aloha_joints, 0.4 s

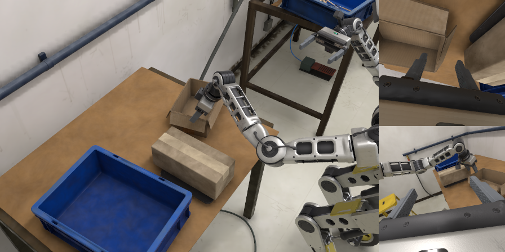R joints 17 33 4 128 -76 70 -30, 376 -109 316, 23 97 -10, 97 -23 -4, 110. L joints 65 25 -49 67 38 -86 42, 651 236 136, 44 12 -89, -26 97 0, 59. Torso joints 325. Camera 82 1048 1130, 41 -55 -73, -81 -59 -1
[1.137, 0.431, -0.858, 1.162, 0.666, -1.499, 0.731, 0.54, 0.305, 0.579, 0.065, 2.233, -1.321, 1.219, -0.530, 1.00, 0.325]

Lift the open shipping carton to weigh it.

[1.121, 0.386, -0.868, 1.023, 0.645, -1.386, 0.682, 0.54, 0.305, 0.579, 0.065, 2.234, -1.321, 1.219, -0.530, 1.00, 0.325]
